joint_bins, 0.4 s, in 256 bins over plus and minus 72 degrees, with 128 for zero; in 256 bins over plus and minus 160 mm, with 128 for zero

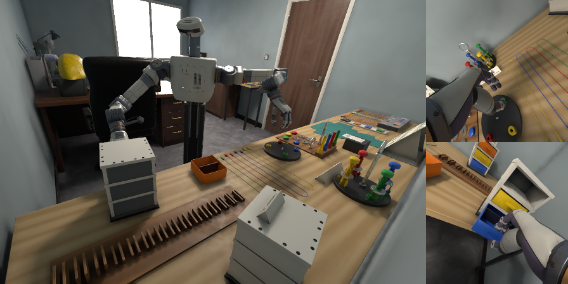R joints 43 33 -39 81 54 -48 -5, 694 -184 841, 22 16 -96, 84 47 27, 16, tips 14 30 125, 20 61 125, 4 61 125, -12 70 122, -28 72 109. L joints 59 99 -60 125 55 -74 76, 434 502 981, 4 2 -100, -73 -68 -4, 30, tips 15 -24 124, 23 -69 125, 6 -69 125, -10 -40 66, -21 -39 60. Torso joints 660. Base. Camera 1374 176 1314, -90 0 -44, -5 100 8

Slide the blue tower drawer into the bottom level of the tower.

136 120 126 111 135 129 115 2 128 128 128 128 128 128 128 128 128 128 128 128 128 128 128 128 128 128 128 128 128 128 81 128 128 128 128 128 128 128 128 128 128 128 128 128 128 128 128 128 128 128
